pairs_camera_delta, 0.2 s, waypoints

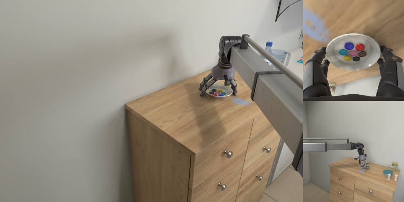R 297 -47 1133, 0 66 75, -100 2 -2, 126, tips 18 -72 147, 18 73 147, -18 73 146, -18 -75 146. Camera 1424, -2 -86 -51

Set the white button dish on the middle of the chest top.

position x=+0 y=+1 z=-3 rotation rx=+1.0 ry=-0.1 rz=+0.1 thumb thumb_x=+0 thumb_y=-12 thumb_z=-6 index index_x=+0 index_y=+11 index_z=-6 middle middle_x=+0 middle_y=+10 middle_z=-5 ring ring_x=+0 ring_y=-9 ring_z=-5
